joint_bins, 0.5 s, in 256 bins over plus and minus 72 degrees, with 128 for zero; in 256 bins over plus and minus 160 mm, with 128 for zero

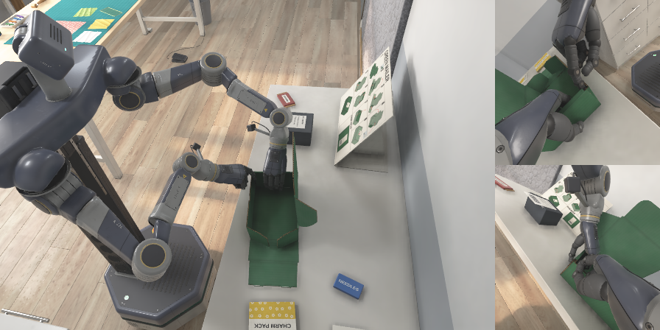R joints 14 64 -92 101 18 -71 70, 474 91 56, 20 12 -97, 89 40 23, 0, tips 33 78 95, 26 96 125, 5 40 64, -10 38 59, -22 38 55. L joints 30 87 -109 53 -44 66 94, 569 152 22, 0 4 -100, 7 100 4, 13, tips 15 -43 123, 20 -73 125, 4 -69 125, -12 -67 121, -28 -86 110. Torso joints 517. Base. Camera 726 -608 973, -20 64 -74, 97 21 -8

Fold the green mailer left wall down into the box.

126 128 129 123 135 127 124 0 128 128 128 131 141 125 128 128 128 128 128 128 128 128 128 128 128 128 128 128 128 128 0 129 121 125 128 128 128 128 128 128 128 128 128 128 128 128 128 128 128 128
